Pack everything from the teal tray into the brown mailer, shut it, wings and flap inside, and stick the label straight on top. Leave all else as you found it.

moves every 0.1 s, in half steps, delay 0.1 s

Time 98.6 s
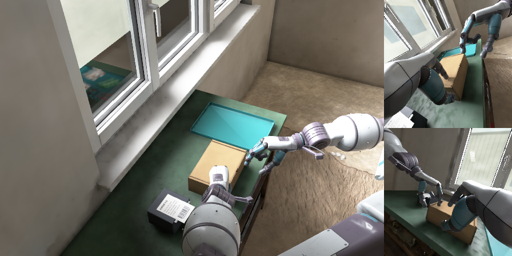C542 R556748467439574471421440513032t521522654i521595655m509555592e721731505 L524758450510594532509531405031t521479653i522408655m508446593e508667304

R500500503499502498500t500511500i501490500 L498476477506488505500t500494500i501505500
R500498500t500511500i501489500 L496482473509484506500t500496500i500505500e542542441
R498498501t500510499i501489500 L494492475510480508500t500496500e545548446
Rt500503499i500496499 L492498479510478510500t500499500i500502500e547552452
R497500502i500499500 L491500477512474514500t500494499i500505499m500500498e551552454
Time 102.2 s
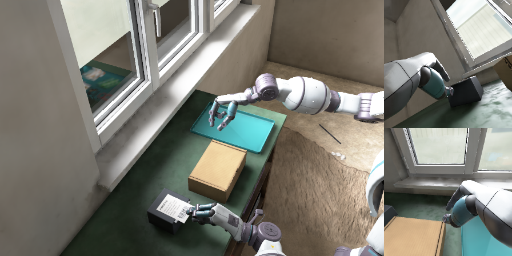C542 R522740517459582459418487555004t522540653i524576655m509554592e677728526 L497759421414543526545589498008t522461654i523420655m509446593e555729295

L479500512t500496500i501505500
L489500508t499495500i500506500
L495500503t499495500i500506500
Lt500495500i501506500
Lt500495500i501507500
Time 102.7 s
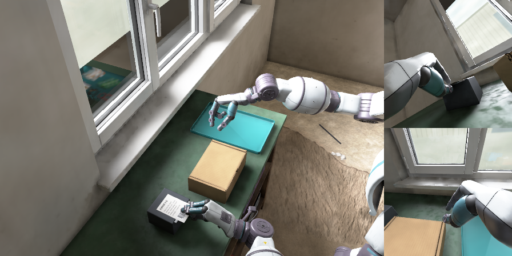C542 R522740517459582459418487555004t522540653i524576655m509554592e677728526 L492759424414543526545589498000t521454654i524428655m509446593e554730297

Lt501497499i501504499
Lt501494497i501507497m500500498
Lt501490496i502510496m500501496
Lt501490496i502511496
Lm500500496
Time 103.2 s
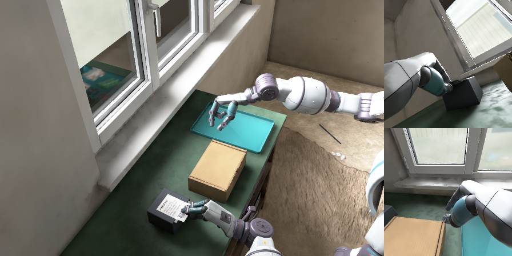C542 R522740517459582459418487555004t522540653i524576655m509554592e677728526 L492759424414543526545589498000t522450653i525432655m509446591e554730297

Lm500500496
Lm500500496
Lt500492498m500500496
Lm500500496
L502500499m500500496
